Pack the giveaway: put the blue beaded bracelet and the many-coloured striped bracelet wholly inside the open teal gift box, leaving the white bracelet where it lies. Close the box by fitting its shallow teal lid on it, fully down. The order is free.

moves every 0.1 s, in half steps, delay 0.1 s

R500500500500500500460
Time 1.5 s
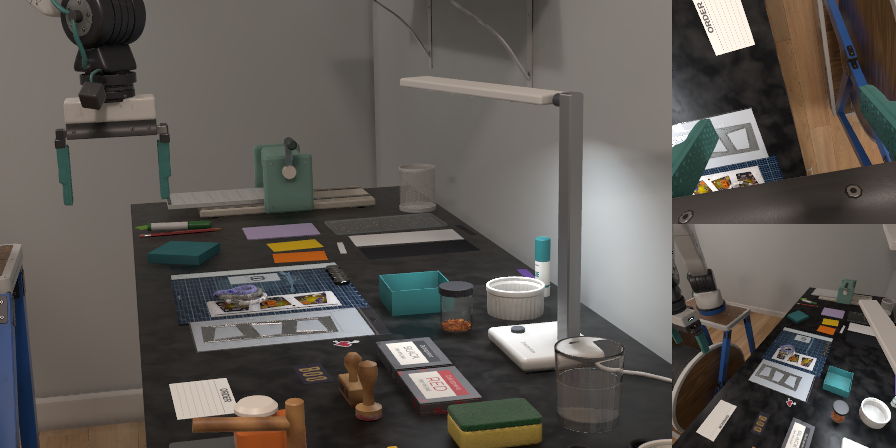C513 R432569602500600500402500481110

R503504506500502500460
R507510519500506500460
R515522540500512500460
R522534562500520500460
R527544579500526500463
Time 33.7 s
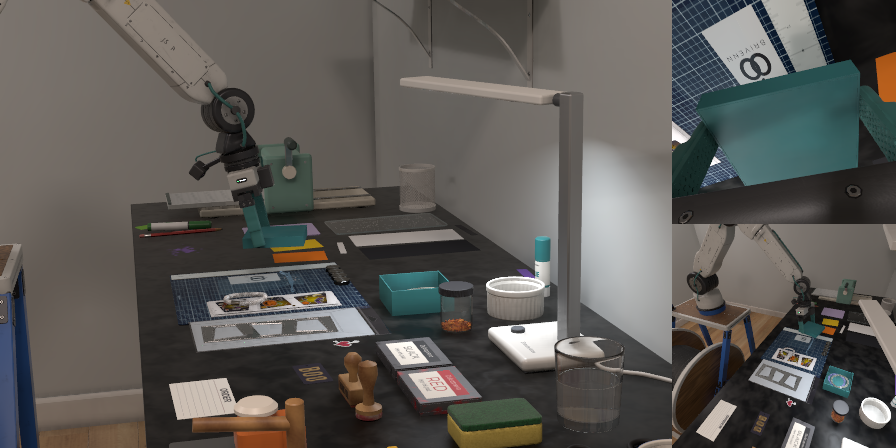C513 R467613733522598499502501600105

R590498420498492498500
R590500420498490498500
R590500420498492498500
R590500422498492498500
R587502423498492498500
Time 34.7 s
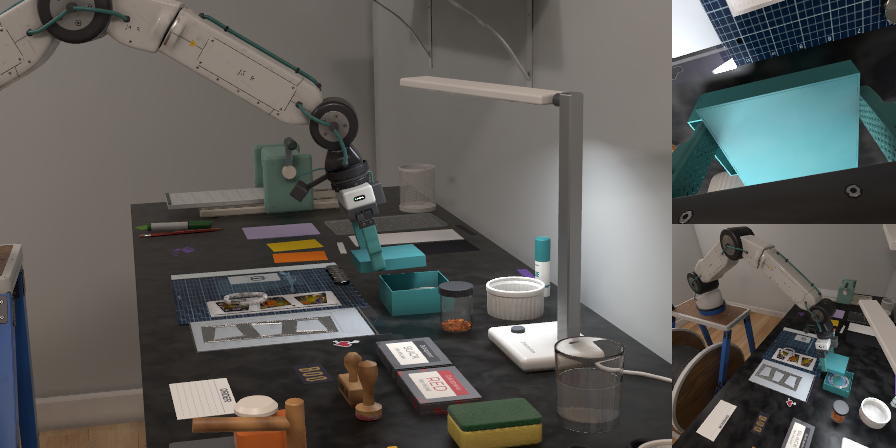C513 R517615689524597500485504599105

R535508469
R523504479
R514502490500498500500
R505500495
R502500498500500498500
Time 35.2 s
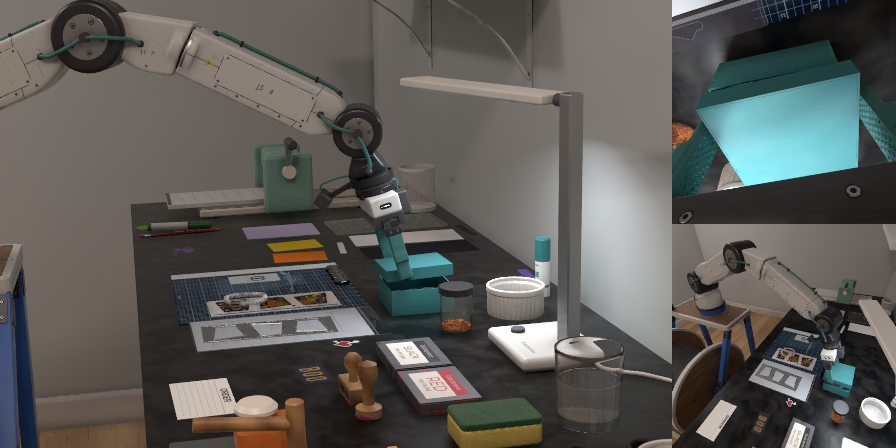C513 R525616682525597500484504599105

hold
hold
R498504498
R498508498502500502500
R500510500
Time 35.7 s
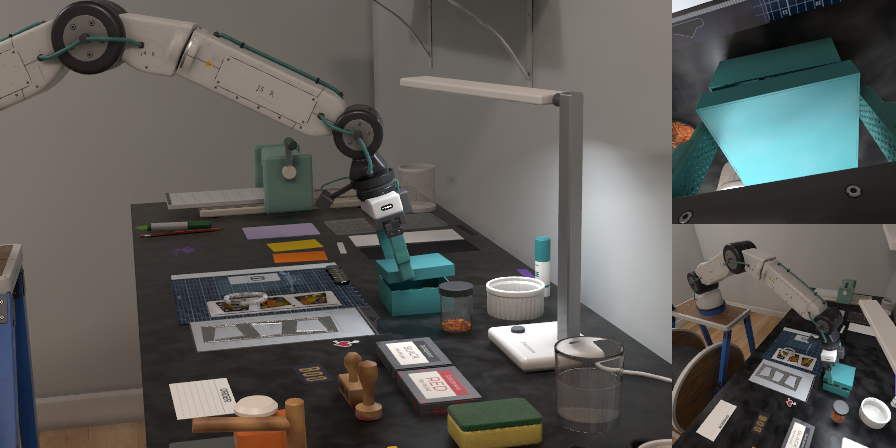C513 R525617681525597500484504599105

R502508500
R502504498
R503502496
R503502496
R502504498
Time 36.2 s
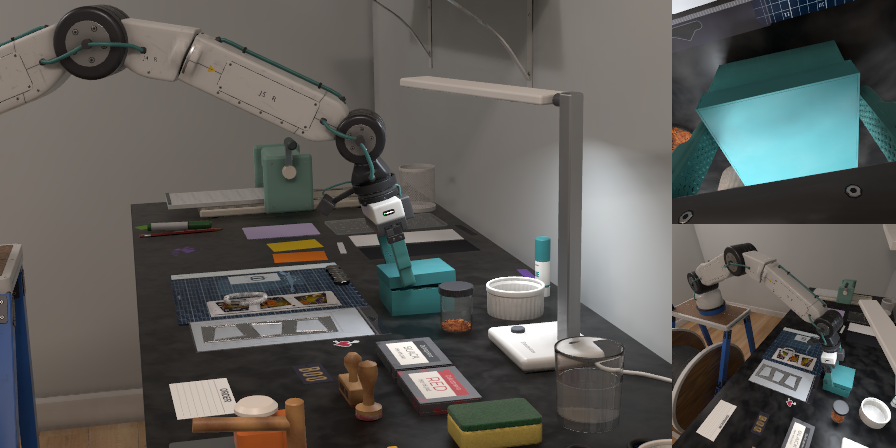C513 R526619681524597501484503599105

R502506498504500503500
R500510500505500505500
R498512500503500505500
R498518502503500506500
R500516500503500505500
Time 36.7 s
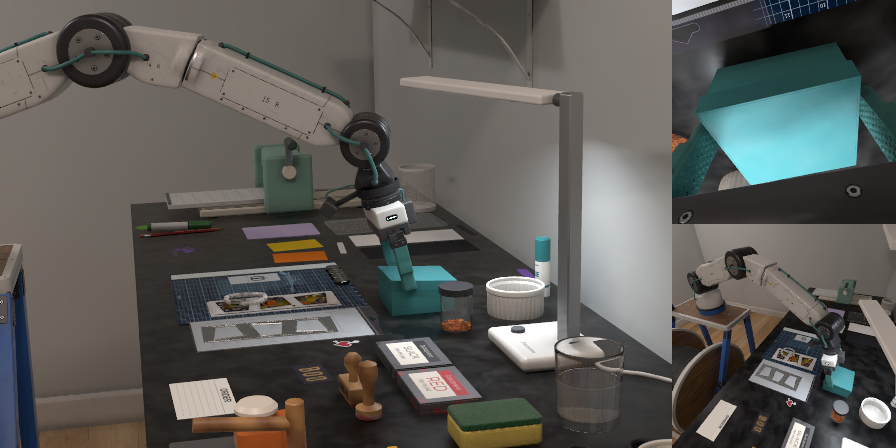C513 R526621681522598503484501599105

R500514500502500502505
hold
hold
hold
hold
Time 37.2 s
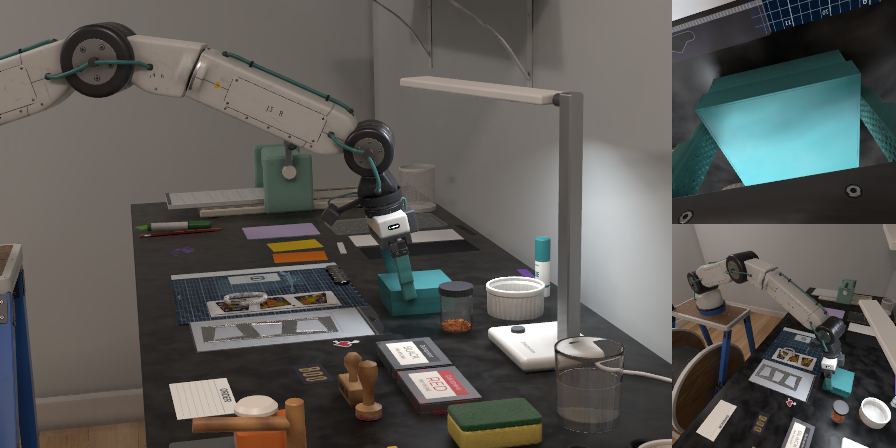C513 R526623681519598504484499599105

hold
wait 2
R500486500
R498470500
R492452501
R478442501
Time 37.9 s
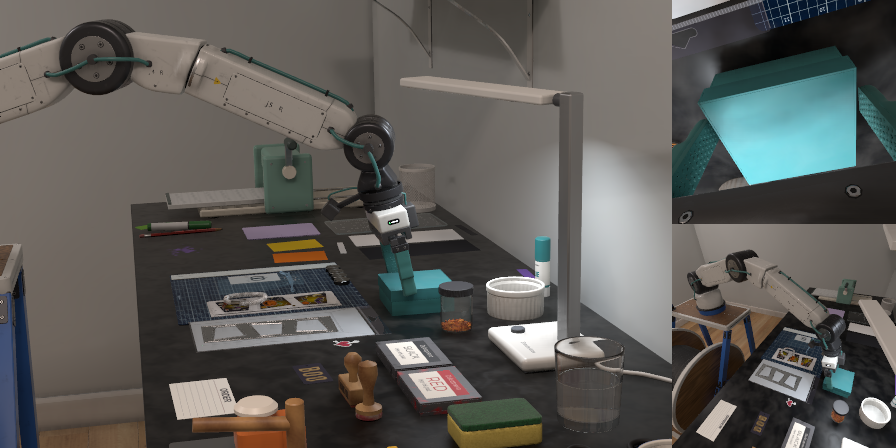C513 R526620681519598504484499599110

R447442503
R419454503
R413462504
R423470503
R439476502
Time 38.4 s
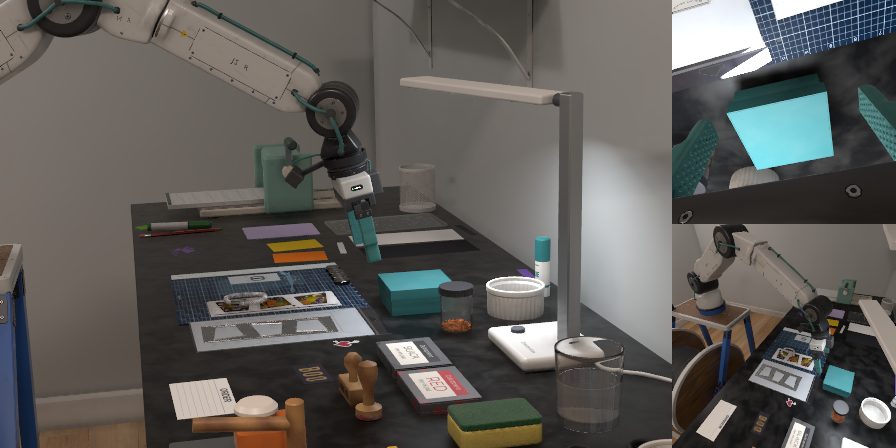C513 R510607682520598504484499599110

R453480502
R467486502
R482492501
R492498501
hold
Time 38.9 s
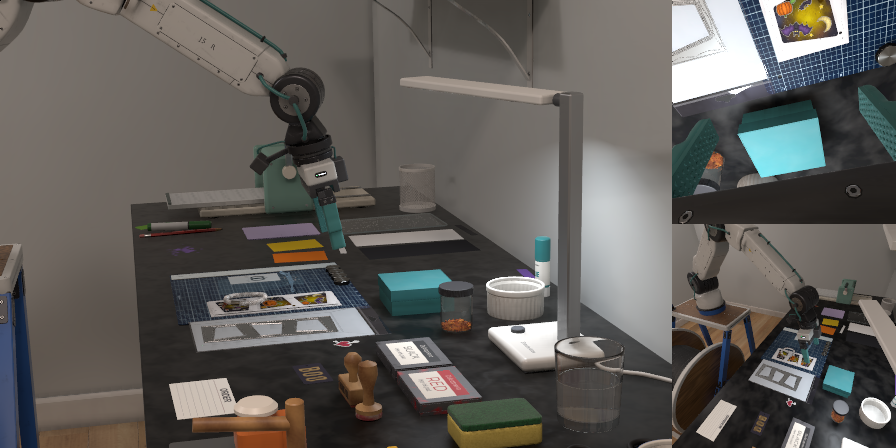C513 R499602682520598504484499599110

hold
hold
hold
hold
hold
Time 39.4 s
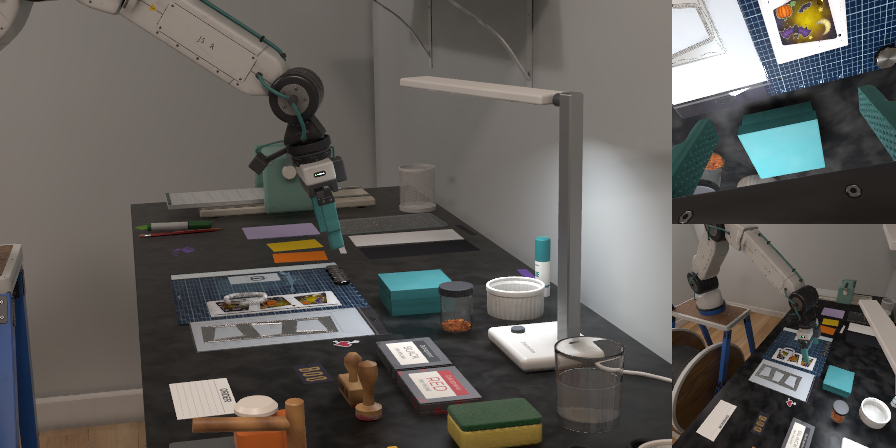C513 R499602682519598504484499599110

hold
hold
hold
hold
hold
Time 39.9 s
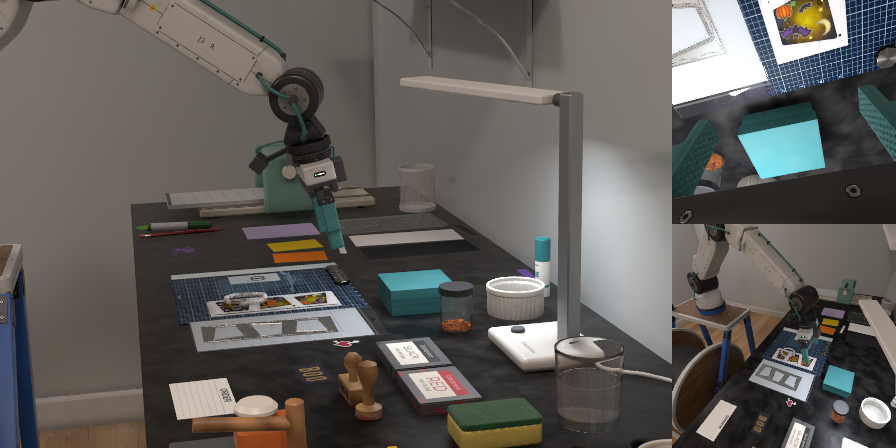C513 R499602682519598504484499599110

done
